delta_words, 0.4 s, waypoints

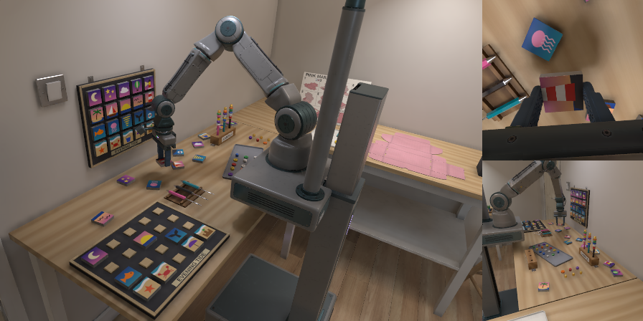R -245 645 1123, -1 100 1, -60 -1 80, 49. Base. Camera 1536, 5 48 87, 100 -9 0

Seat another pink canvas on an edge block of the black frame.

R right 16 up 1 near 50 cw 30 close 6 B500500500
